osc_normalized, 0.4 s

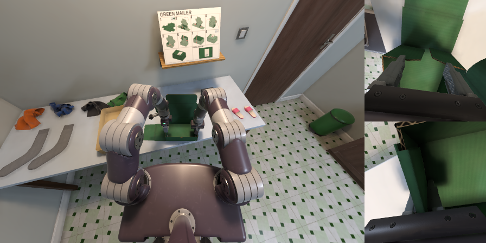R 472 -110 803, 1 0 -100, -1 100 0, 13. L 468 117 883, -2 1 -100, 100 0 -2, 80. Base. Head 0 57. Camera 6 0 1652, 55 0 -84, 0 -100 0

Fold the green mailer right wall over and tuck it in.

[-0.006, 0.005, -0.014, 0.000, 0.000, 0.000, 1.00, -0.002, 0.000, 0.001, 0.000, 0.000, 0.000, -0.70, 0.000, 0.000, 0.000, 0.000, 0.000]
